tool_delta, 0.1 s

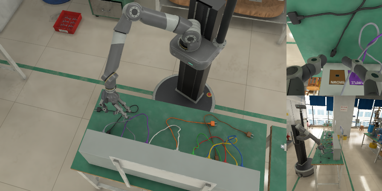R -294 1553 760, -11 93 -36, 96 0 -29, 33, tips 0 -29 176, 30 125 157, 0 27 178, -30 125 157. Base. Camera 2471, -4 87 49, 100 5 0

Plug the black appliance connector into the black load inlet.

R497489514500500500501t500500500i500500500m500500500r500500500 B500500500
